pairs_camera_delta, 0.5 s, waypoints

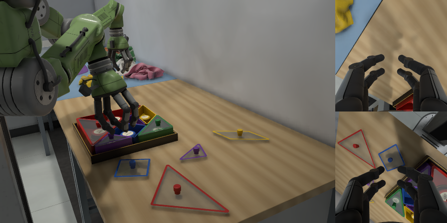R -122 38 810, 31 93 20, -84 16 52, 28, tips 19 -22 147, 18 22 147, -18 22 146, -18 -22 147. L -214 -192 1373, 5 93 36, 91 10 -39, 30, tips 18 23 146, 18 -23 146, -18 -23 147, -18 23 147. Base. Camera 444, -5 -93 -36

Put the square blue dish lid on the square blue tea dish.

R: position x=+25 y=+15 z=-24 rotation rx=+12.5 ry=+43.7 rz=+3.5 grip=-1 thumb thumb_x=+0 thumb_y=+0 thumb_z=+0 index index_x=+0 index_y=+0 index_z=+0 middle middle_x=+0 middle_y=+0 middle_z=+0 ring ring_x=+0 ring_y=+0 ring_z=+0 | L: position x=+0 y=+0 z=+0 grip=+1 thumb thumb_x=+0 thumb_y=+0 thumb_z=+0 index index_x=+0 index_y=+0 index_z=+0 middle middle_x=+0 middle_y=+0 middle_z=+0 ring ring_x=+0 ring_y=+0 ring_z=+0 | base forward=+0 left=+0 turn_left=+0.0
